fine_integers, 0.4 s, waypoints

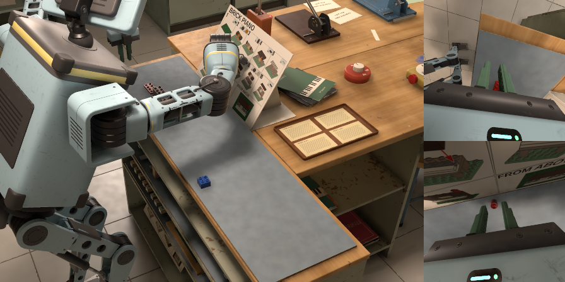R 607 -29 848, 0 0 -100, -15 -99 0, 30. L 429 333 895, 0 0 -100, 99 -13 0, 18. Base. Camera -414 -1357 1993, 46 62 -63, 80 -60 0
60677,-2873,84784,31276,-2404,1,2958,42897,33269,89472,-23563,-20759,-15,1783,0,0,0

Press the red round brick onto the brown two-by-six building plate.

60642,-2842,83103,31280,-2387,6,2958,42907,33271,89464,-23562,-20752,1,1783,0,-2,0
